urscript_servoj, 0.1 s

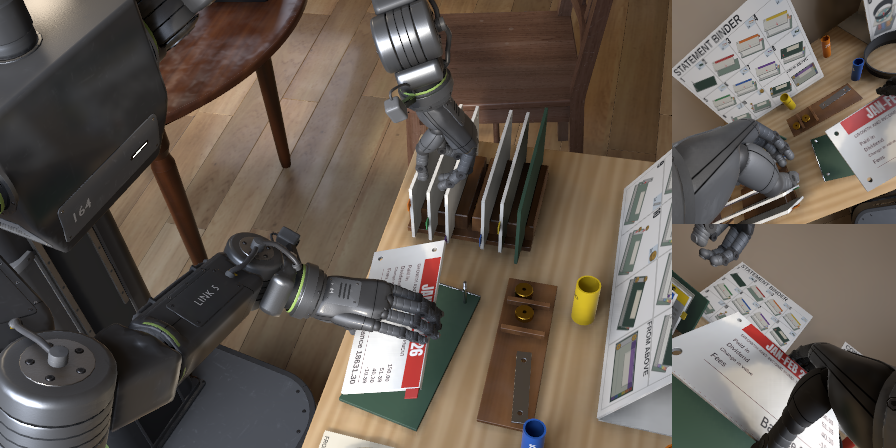R joints 93 25 -119 120 9 -67 114, 502 19 137, 36 22 -91, 88 23 41, 81, tips 13 -19 99, 18 97 100, 3 95 102, -11 95 99, -24 88 85. L joints 126 47 -130 114 92 -65 82, 481 199 220, -33 -17 -93, -88 -31 37, 13, tips 13 -27 104, 20 -52 105, 5 -53 105, -8 -33 56, -18 -33 50. Torso joints 689. Base. Camera 778 -466 915, -39 57 -72, 88 46 -12
servoj([1.6161, 0.4334, -2.0780, 2.0966, 0.1621, -1.1752, 1.9965]) # right
rq_move(0) # right
set_thumb([0.013, -0.019, 0.099]) # right
set_index([0.018, 0.097, 0.100]) # right
set_middle([0.003, 0.095, 0.102]) # right
set_ring([-0.011, 0.095, 0.099]) # right
set_little([-0.024, 0.088, 0.085]) # right
servoj([2.2045, 0.8274, -2.2636, 1.9831, 1.6089, -1.1386, 1.4242]) # left
rq_move(213) # left
set_thumb([0.013, -0.027, 0.104]) # left
set_index([0.020, -0.052, 0.105]) # left
set_middle([0.005, -0.053, 0.105]) # left
set_ring([-0.008, -0.033, 0.056]) # left
set_little([-0.018, -0.033, 0.050]) # left
set_torso([0.689])
set_base([0.000, 0.000, 0.0000])

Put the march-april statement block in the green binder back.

servoj([1.6369, 0.3538, -2.0502, 2.0336, 0.4074, -1.2100, 1.9591]) # right
set_thumb([0.011, -0.015, 0.100]) # right
set_index([0.018, 0.089, 0.103]) # right
set_middle([0.003, 0.092, 0.103]) # right
set_ring([-0.011, 0.093, 0.100]) # right
servoj([2.2475, 1.1434, -2.3043, 2.2156, 1.2801, -1.1772, 1.3839]) # left
rq_move(211) # left
set_thumb([0.013, -0.026, 0.104]) # left
set_index([0.020, -0.053, 0.106]) # left
set_ring([-0.008, -0.034, 0.055]) # left
set_base([0.000, 0.000, 0.0004])
